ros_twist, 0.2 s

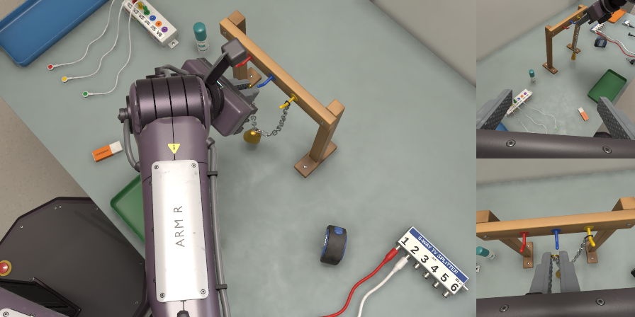R 498 -347 286, 61 -16 -78, -26 -97 0, 9. L 401 68 443, 35 -69 -63, -91 -41 -5, 110. Camera 232 -523 1005, 22 17 -96, 52 -85 -3

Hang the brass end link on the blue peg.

right_twist: {linear: {x: 0.012, y: -0.020, z: -0.017}, angular: {x: 0.00, y: 0.00, z: 0.00}}
right_gripper: {position: 0.006}
left_twist: {linear: {x: 0.000, y: -0.002, z: 0.000}, angular: {x: 0.00, y: 0.00, z: 0.00}}
left_gripper: {position: 0.110}
